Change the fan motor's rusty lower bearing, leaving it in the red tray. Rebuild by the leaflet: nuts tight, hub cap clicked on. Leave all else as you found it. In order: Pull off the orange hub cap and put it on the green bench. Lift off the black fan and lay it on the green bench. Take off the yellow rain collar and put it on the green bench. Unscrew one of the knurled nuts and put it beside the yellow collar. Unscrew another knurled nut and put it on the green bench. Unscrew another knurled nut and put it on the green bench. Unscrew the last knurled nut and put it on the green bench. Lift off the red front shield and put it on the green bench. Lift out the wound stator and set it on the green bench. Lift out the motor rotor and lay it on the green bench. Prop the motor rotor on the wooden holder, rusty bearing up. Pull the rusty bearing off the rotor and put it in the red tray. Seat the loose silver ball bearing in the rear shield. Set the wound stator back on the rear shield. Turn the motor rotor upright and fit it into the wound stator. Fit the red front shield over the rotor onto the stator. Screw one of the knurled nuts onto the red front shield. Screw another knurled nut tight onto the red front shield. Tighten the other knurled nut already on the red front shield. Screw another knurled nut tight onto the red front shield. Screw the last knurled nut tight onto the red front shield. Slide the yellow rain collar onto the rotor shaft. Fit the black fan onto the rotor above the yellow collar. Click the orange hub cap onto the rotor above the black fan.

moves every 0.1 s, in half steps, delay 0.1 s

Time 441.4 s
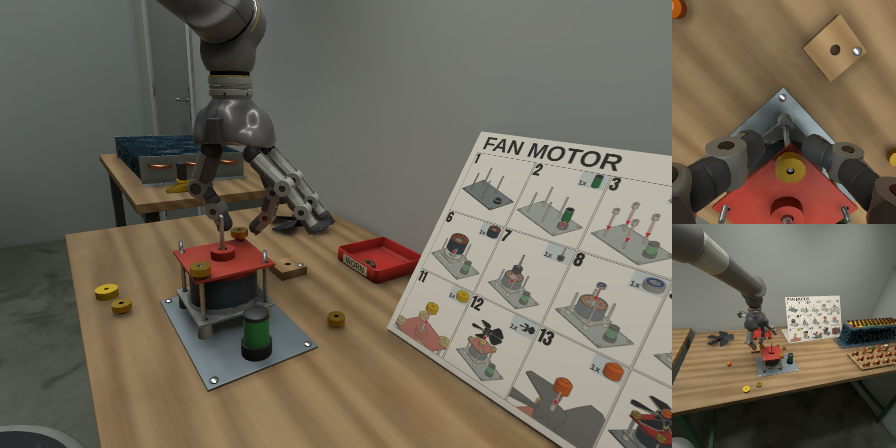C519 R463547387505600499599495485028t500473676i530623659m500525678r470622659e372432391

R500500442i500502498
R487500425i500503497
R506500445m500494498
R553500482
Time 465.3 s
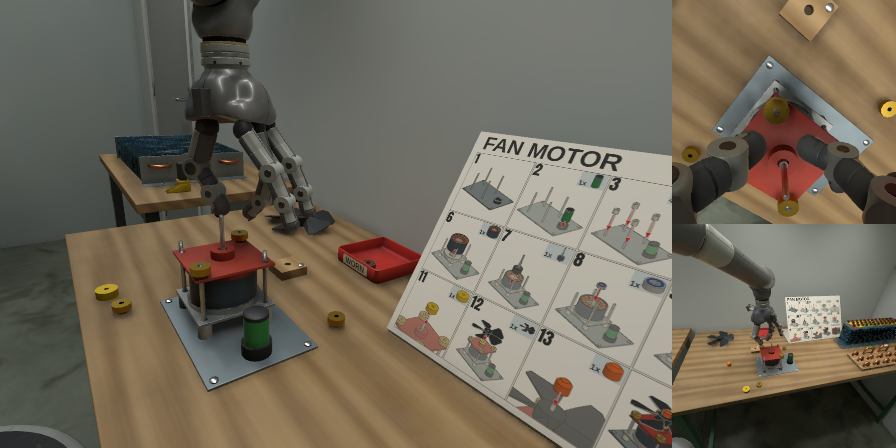C519 R466535375505600499596495473024t500475675i530601674m500522678r470601673e371431387

R486498415500486502500i500516489r500517488
R489518417500486500500i500514490r500511492
R492538434500490500500i500511492r500507494
R491552456500492500500i500506495r500504497
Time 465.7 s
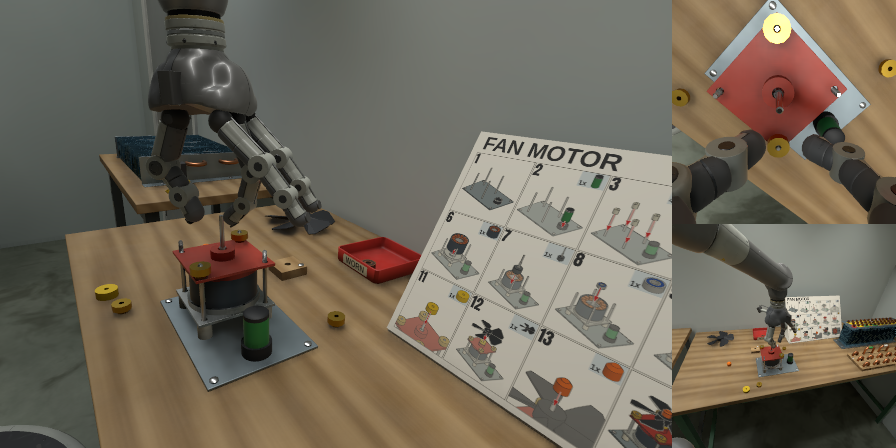C519 R463537355504600499598496483028t500474675i530622659m500524678r470622659e372431380

R486544497
R482526527r500501499
R482520535i500502498
R489522519
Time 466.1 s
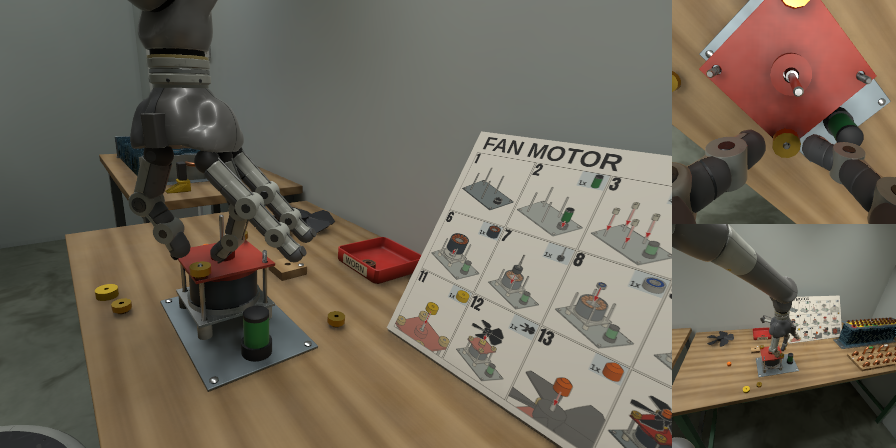C519 R460544357504600500599496485028t500474675i530623659m500524678r470624658e372431381

R497516484
R499506454i500503497r500503497
R492500436r500503497
R487500431
